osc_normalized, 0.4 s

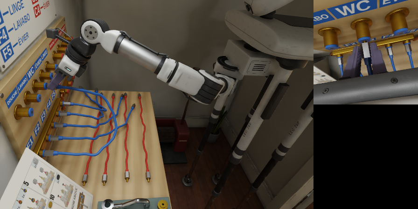R 937 169 340, 62 0 -78, -2 -100 -1, 18. Camera 738 754 709, -19 -78 -60, -98 15 12

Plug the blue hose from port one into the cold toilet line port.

[0.053, -0.004, -0.005, 0.000, 0.000, 0.000, 0.99]
